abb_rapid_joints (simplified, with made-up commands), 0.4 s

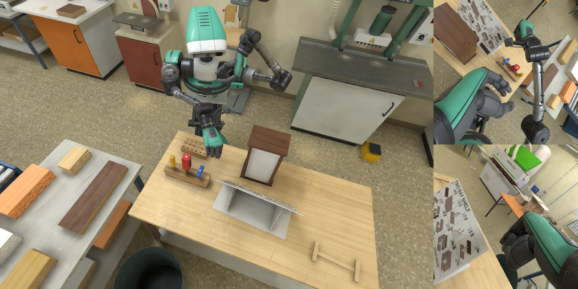R joints 110 -9 -81 36 72 -54 25, 688 149 389, 28 13 -95, 86 42 31, 0, tips 21 44 81, 17 48 124, 6 44 74, -10 40 66, -22 39 60. L joints 119 50 -49 103 -70 105 -45, 376 113 587, 10 -87 -48, -61 -44 66, 17, tips 15 -30 125, 24 -63 125, 6 -62 125, -10 -40 66, -21 -39 60. Torso joints 266. Base. Camera 1240 185 1209, -60 -5 -80, -12 99 3
T_ROB_R: MoveAbsJ [109.7,-9.3,-81.2,36.1,71.7,-53.8,25.3], v10, fine, tool0;
T_ROB_R: g_MoveTo 0.0;
T_ROB_R: Set_thumb [21.1,44.3,80.5];
T_ROB_R: Set_index [17.2,47.7,124.5];
T_ROB_R: Set_middle [6.3,43.7,74.0];
T_ROB_R: Set_ring [-10.2,40.3,66.0];
T_ROB_R: Set_little [-22.2,38.8,59.7];
T_ROB_L: MoveAbsJ [119.0,50.4,-49.2,103.2,-69.6,104.6,-45.2], v10, fine, tool0;
T_ROB_L: g_MoveTo 17.2;
T_ROB_L: Set_thumb [15.2,-30.3,124.7];
T_ROB_L: Set_index [23.5,-62.6,125.2];
T_ROB_L: Set_middle [6.0,-62.4,125.4];
T_ROB_L: Set_ring [-9.8,-40.4,66.3];
T_ROB_L: Set_little [-20.9,-38.7,60.0];
Set_torso [266.2];
Set_base [0.0,0.0,0.0];

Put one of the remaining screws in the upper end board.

T_ROB_R: Set_thumb [21.6,44.2,80.6];
T_ROB_R: Set_index [17.1,47.5,124.7];
T_ROB_R: Set_middle [6.3,43.7,73.9];
T_ROB_R: Set_ring [-10.4,40.1,66.7];
T_ROB_R: Set_little [-22.2,37.9,59.7];
T_ROB_L: MoveAbsJ [116.6,48.1,-48.3,105.3,-70.7,103.6,-59.8], v80, fine, tool0;
T_ROB_L: g_MoveTo 17.0;
T_ROB_L: Set_thumb [15.0,-30.4,124.7];
T_ROB_L: Set_index [23.5,-62.3,125.7];
T_ROB_L: Set_middle [5.9,-62.6,125.4];
T_ROB_L: Set_ring [-9.9,-40.4,66.6];
T_ROB_L: Set_little [-21.1,-38.8,59.5];
Set_base [-0.1,0.1,0.0];
